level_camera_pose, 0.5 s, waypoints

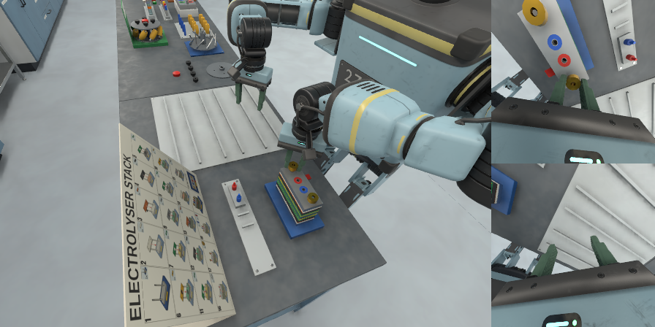R 37 436 626, 0 100 -1, -91 0 42, 65. L 162 481 408, 0 100 0, -95 0 31, 26. Base. Camera 619, 4 76 64, 100 -6 0
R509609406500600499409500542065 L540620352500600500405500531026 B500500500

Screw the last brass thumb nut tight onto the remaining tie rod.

R509609406500600499408500540065 L540620352500600500482500598020
